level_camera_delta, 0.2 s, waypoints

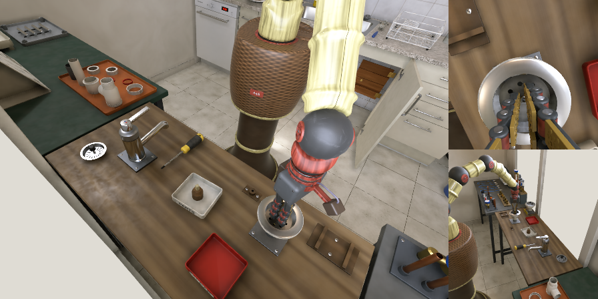R 176 512 257, 0 100 -1, -82 0 -57, 9. Base. Camera 621, 5 73 68, 100 -6 0

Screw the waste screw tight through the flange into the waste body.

R501498500500518500515 B500500500
